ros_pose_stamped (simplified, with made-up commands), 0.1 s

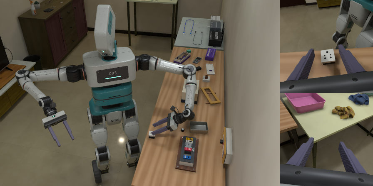R 476 -348 235, 79 29 -54, 35 -94 0, 70. L 369 208 72, -34 -74 -58, -91 42 0, 67. Base. Camera 1629 -242 1339, -78 22 -59, 28 96 -2
right_pose: {position: {x: 0.4758, y: -0.3479, z: 0.2355}, orientation: {x: -0.864, y: -0.156, z: -0.472, w: 0.084}}
right_gripper: {position: 0.0699}
left_pose: {position: {x: 0.3686, y: 0.2079, z: 0.0720}, orientation: {x: 0.478, y: -0.748, z: 0.248, w: 0.388}}
left_gripper: {position: 0.0673}
base: {forward: 0.0000, left: 0.0000, turn_left: 0.000}

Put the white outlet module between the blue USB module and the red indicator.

right_pose: {position: {x: 0.4756, y: -0.3477, z: 0.2353}, orientation: {x: -0.864, y: -0.156, z: -0.472, w: 0.084}}
left_pose: {position: {x: 0.3652, y: 0.2011, z: 0.0523}, orientation: {x: 0.478, y: -0.748, z: 0.248, w: 0.388}}
left_gripper: {position: 0.0543}
